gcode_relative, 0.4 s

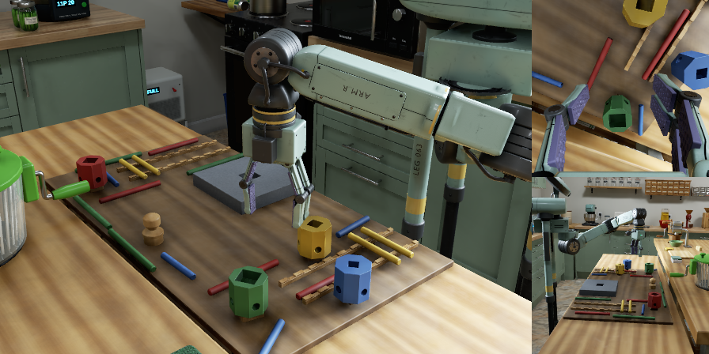R 649 -149 155, -1 0 -100, -23 97 0, 74. Base. Camera 1347 369 621, -72 -55 -43, -61 80 -1

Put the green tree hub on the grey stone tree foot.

G91 G1 X74.8 Y12.8 Z-32.8 A-0.1 B0.1 C2.6 S74.0
